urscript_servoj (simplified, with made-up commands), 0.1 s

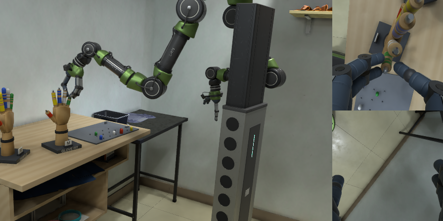R joints -1 -45 139 0 -108 36, 209 -269 134, 33 -37 -87, 76 -43 48, 126, tips 0 -75 146, 12 74 147, -12 74 147. L joints 25 16 105 -5 -78 161, 551 490 251, -6 29 -96, 98 22 0, 14, tips 0 17 144, 12 -13 146, -12 -15 146. Torso joints 826. Base. Camera -729 1457 552, 58 -79 -22, -79 -60 7
right: servoj([-0.0196, -0.7816, 2.4215, 0.0042, -1.8768, 0.6249])
right: rq_move(0)
right: set_thumb([0.000, -0.075, 0.146])
right: set_index([0.012, 0.074, 0.147])
right: set_middle([-0.012, 0.074, 0.147])
left: servoj([0.4285, 0.2875, 1.8305, -0.0865, -1.3683, 2.8082])
left: rq_move(227)
left: set_thumb([0.000, 0.017, 0.144])
left: set_index([0.012, -0.013, 0.146])
left: set_middle([-0.012, -0.015, 0.146])
set_torso([0.826])
set_base([0.000, 0.000, 0.0000])

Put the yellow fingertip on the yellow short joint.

right: servoj([-0.0189, -0.7817, 2.4210, 0.0041, -1.8760, 0.6241])
left: servoj([0.3784, 0.2778, 1.9137, -0.0951, -1.4467, 2.8263])
left: rq_move(176)
left: set_thumb([0.000, 0.028, 0.145])
left: set_index([0.012, -0.028, 0.146])
left: set_middle([-0.012, -0.028, 0.146])
set_base([0.000, 0.000, -0.0003])
